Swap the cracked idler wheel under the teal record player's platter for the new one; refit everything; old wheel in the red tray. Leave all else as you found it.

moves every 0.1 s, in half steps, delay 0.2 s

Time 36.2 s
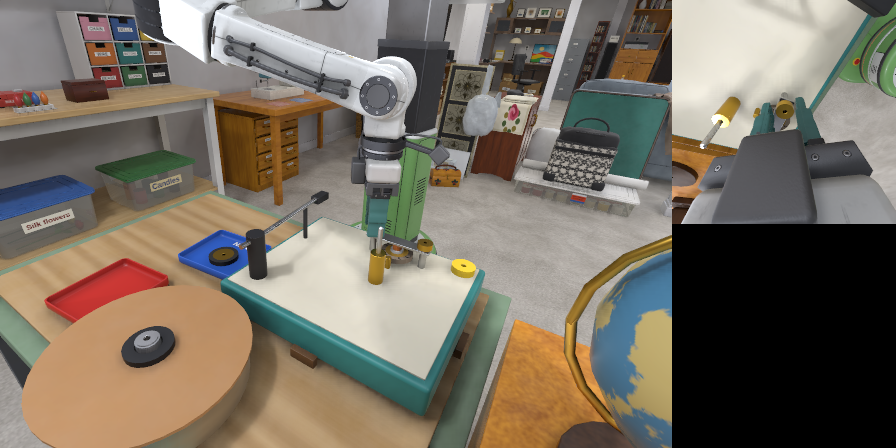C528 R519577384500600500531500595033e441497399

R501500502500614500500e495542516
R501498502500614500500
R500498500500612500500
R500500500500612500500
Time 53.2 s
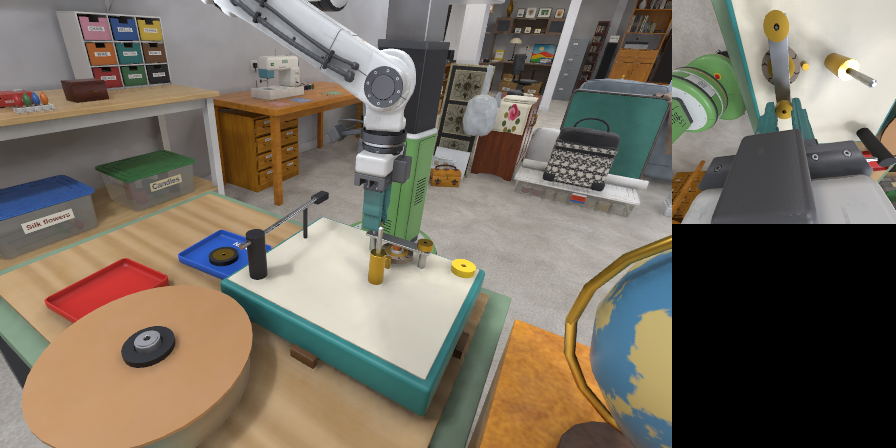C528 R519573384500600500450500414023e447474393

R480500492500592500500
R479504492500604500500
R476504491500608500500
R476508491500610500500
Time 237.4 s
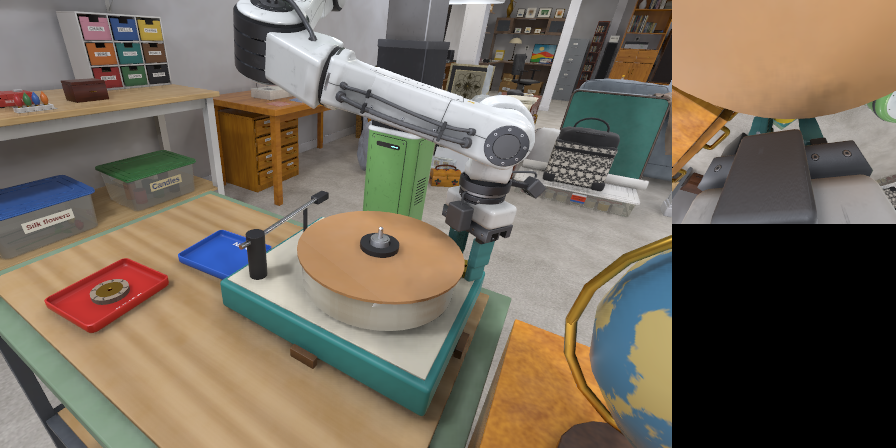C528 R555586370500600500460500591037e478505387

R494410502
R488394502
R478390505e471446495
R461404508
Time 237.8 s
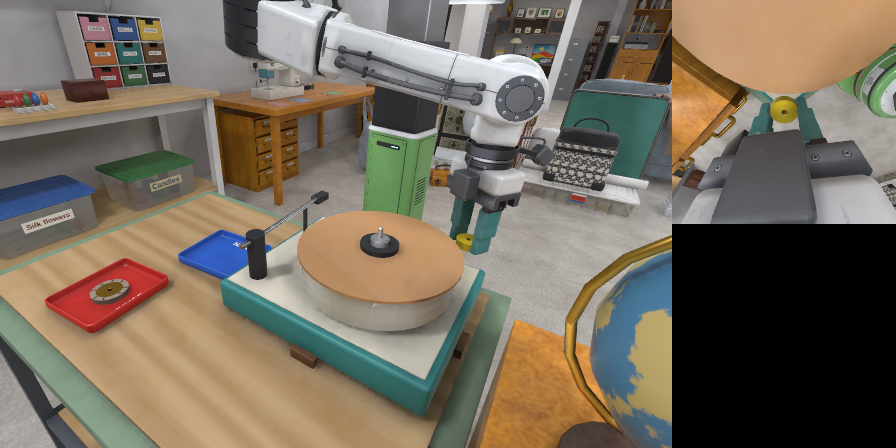C528 R554566370500600500460500592037e474495385

R442428508
R419458503
R404482495
R395494475
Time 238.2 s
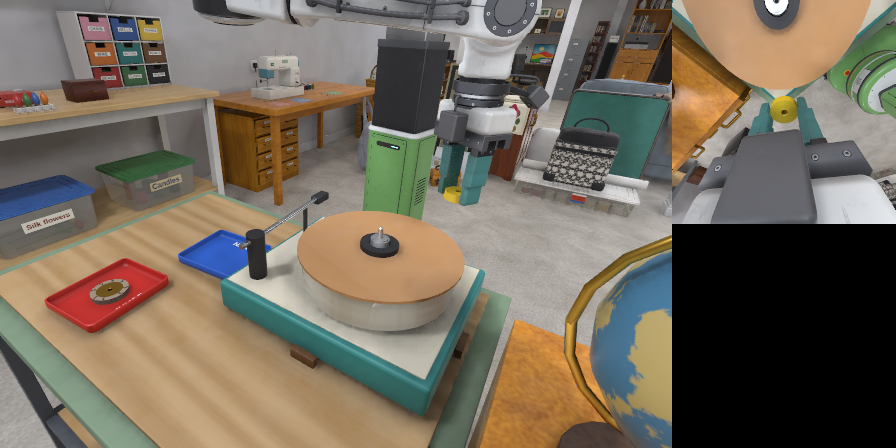C528 R542553371500600500460500591037e462487387

R400500459
R419516457
R443532466
R470540480
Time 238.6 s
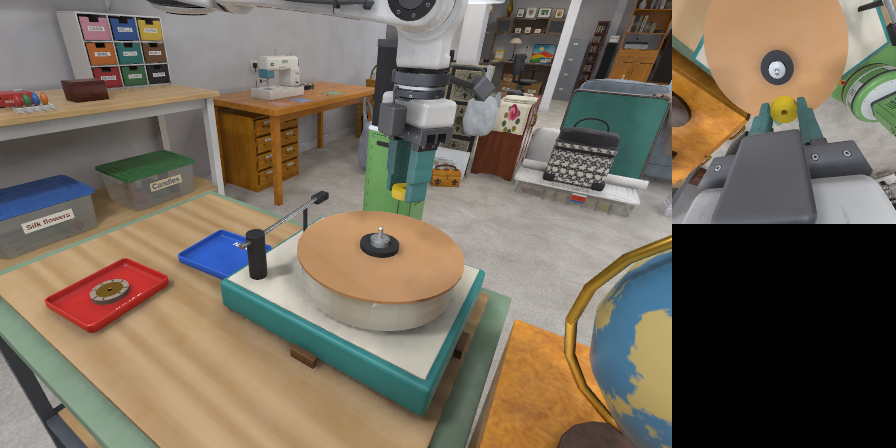C528 R522553364501600500460500591037e446486394

R489538493
R500530500
R500522500
R502518499
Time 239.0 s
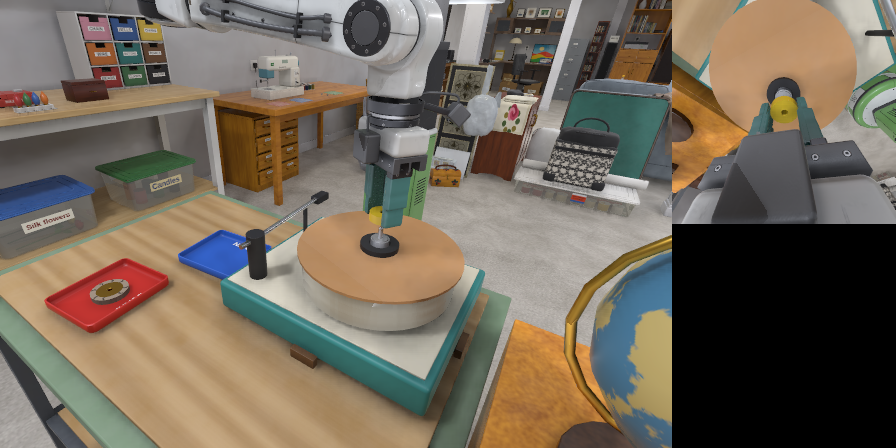C528 R518561362500600500460500591037e444490396

R502516499
R501508502
R501502502
hold
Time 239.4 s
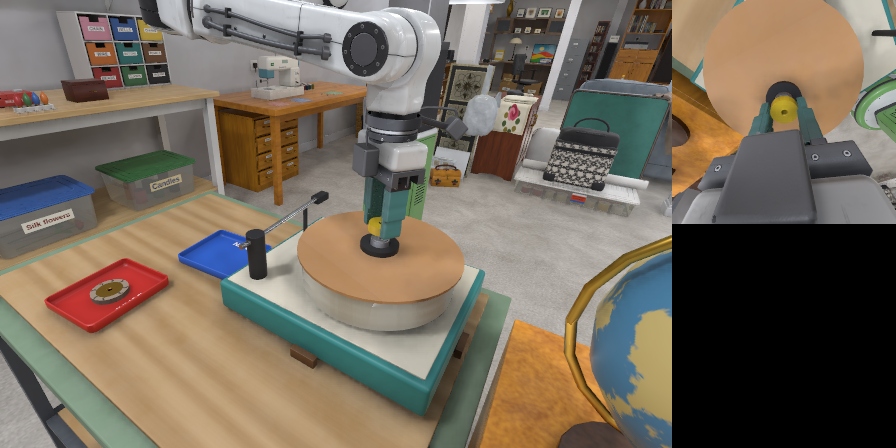C528 R518564362500600500460500591037e444492396

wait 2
R500504500
R500510500
R501512502
R501510502498500501517
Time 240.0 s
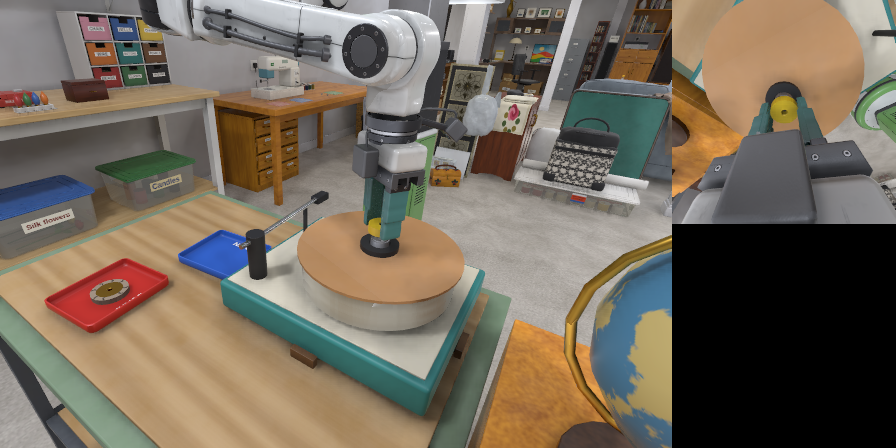C528 R518565362500600500460500591037e445492396

R500506500
R500502500500500500500
hold
hold
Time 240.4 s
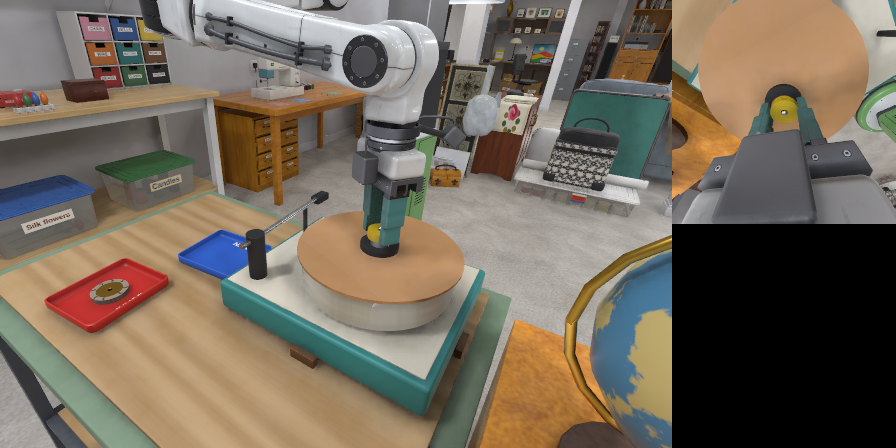C528 R518567362500600500460500591037e445493396

R500500500
hold
hold
hold
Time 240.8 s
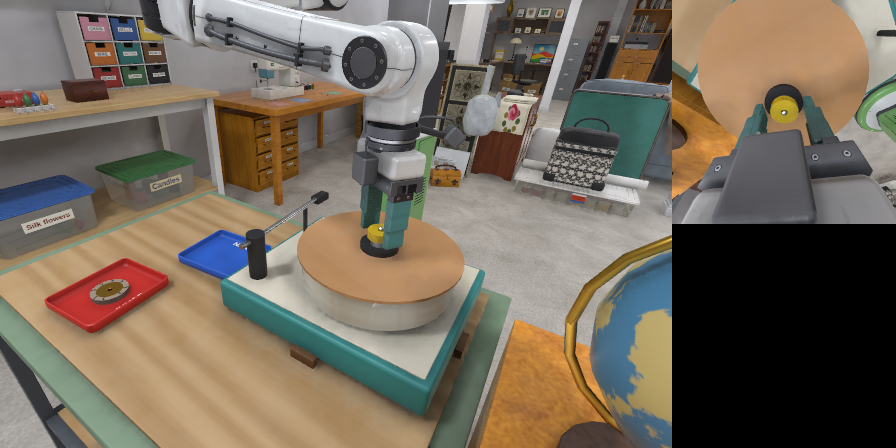C528 R518567362500600500460500592054e445493396

R501490502500500500540
R501476502
R500458500e496484499
R499444503
R498428513
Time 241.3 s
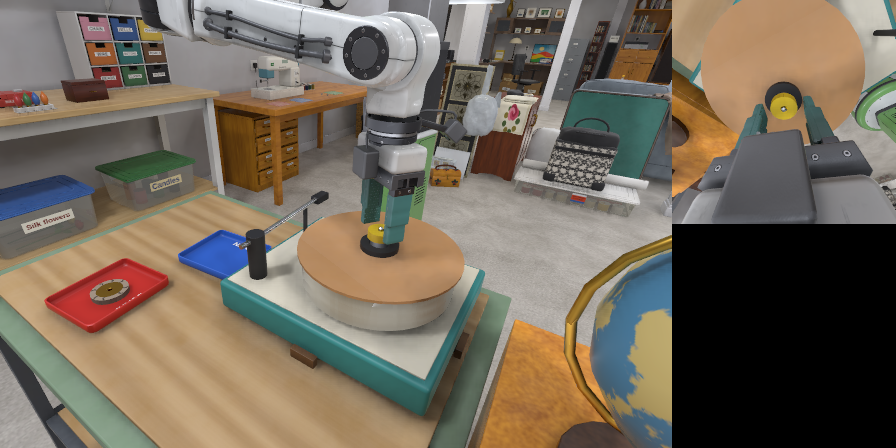C528 R518561362500600500460500591064e444491396

R495418523
R492422528
R492432528
R495450523
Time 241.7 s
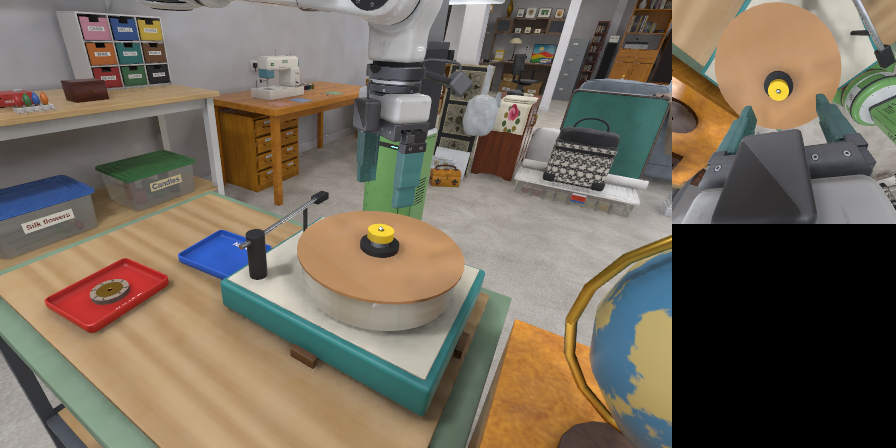C528 R517547366500600500460500592094e441482397

R496470514
R498486507
hold
hold
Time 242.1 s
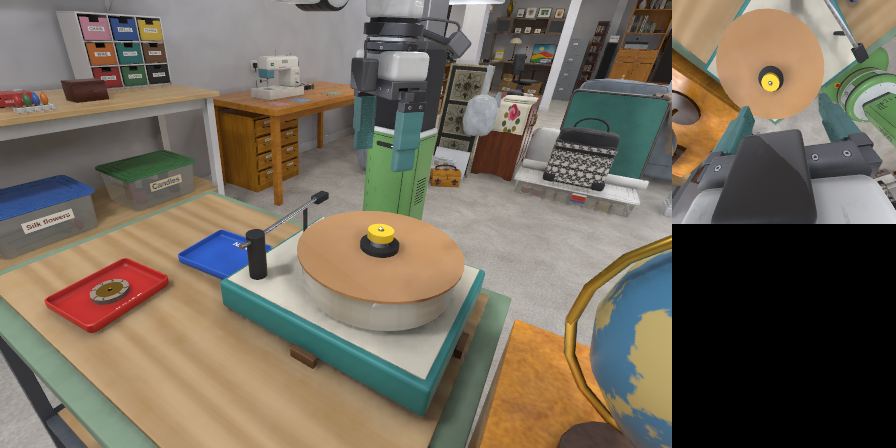C528 R517539369500600500460500592094e439478398

hold
hold
hold
hold
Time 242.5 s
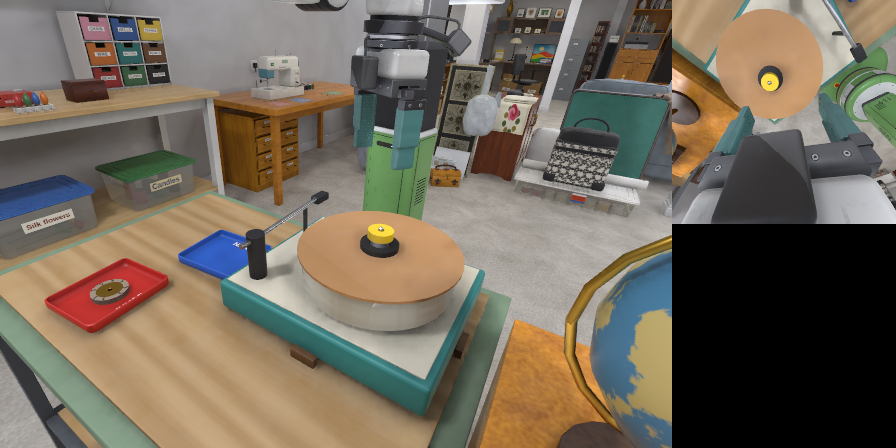C528 R517539369500600500460500592094e439478398

hold
hold
hold
hold
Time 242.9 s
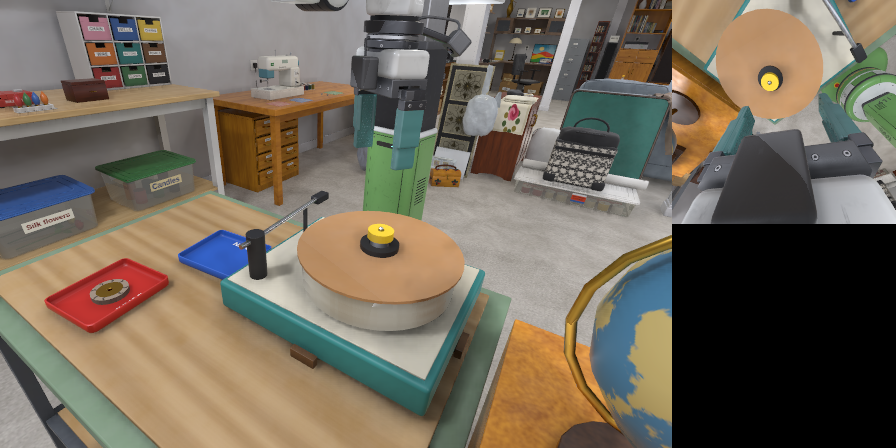C528 R517539369500600500460500592094e439478398

done
